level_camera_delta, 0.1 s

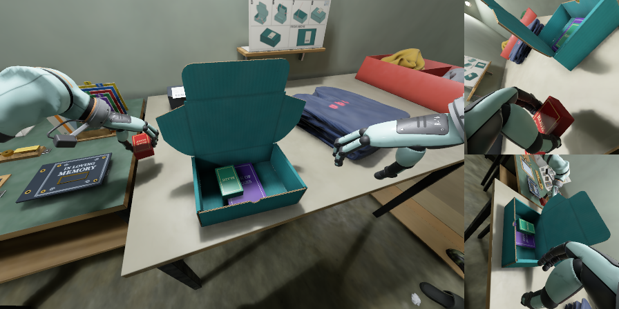R 226 203 176, 9 99 14, -84 0 54, 48, tips 12 9 105, 18 69 105, 4 69 105. L -246 293 327, -7 99 13, -88 0 -47, 39, tips 13 -12 105, 18 -64 105, 3 -64 105. Base. Head -2 24. Camera 1174, 1 70 71, 100 -1 0

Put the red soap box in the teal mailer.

R500500500500500500501t500500500i500500500 L511483452499503500485t502469491i499521494m500512497 B500500500
